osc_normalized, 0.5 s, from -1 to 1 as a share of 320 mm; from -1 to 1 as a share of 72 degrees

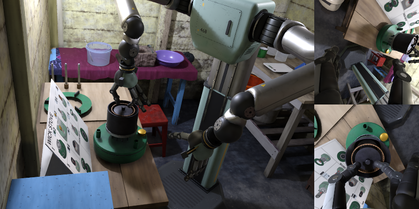R 514 -105 234, 0 -1 -100, -49 87 -1, 31, tips 0 -23 145, 23 102 130, 0 26 147, -23 97 134. L 543 249 223, -4 -55 -84, -7 -83 55, 126, tips 0 76 145, 23 -74 146, 0 -74 147, -23 -74 146. Base. Camera 1170 642 846, -65 -56 -52, -71 69 14

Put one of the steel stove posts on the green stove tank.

[-0.068, -0.303, 0.084, 0.003, -0.003, -0.225, 0.59, 0.000, 0.000, 0.000, 0.000, 0.000, 0.000, 0.000, -0.005, 0.001, 0.000, 0.009, -0.010, -0.001, 0.000, 0.000, 0.000, 0.000, 0.000, -1.00, 0.000, 0.000, 0.000, 0.000, 0.000, 0.000, 0.000, 0.000, 0.000, 0.000, 0.000, 0.000, 0.000, 0.000, 0.000]
